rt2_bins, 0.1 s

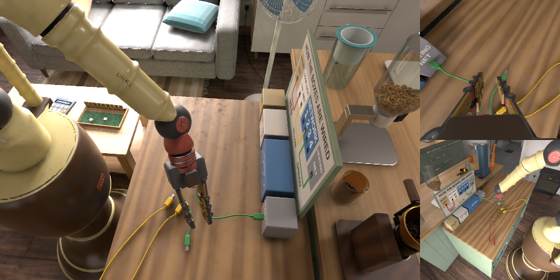R 574 -145 76, 22 -47 -86, -85 -52 7, 31. Base. Camera 635 -382 768, -6 58 -81, 100 9 -1

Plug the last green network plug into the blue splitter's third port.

0 122 124 125 143 123 112 200 128 128 128
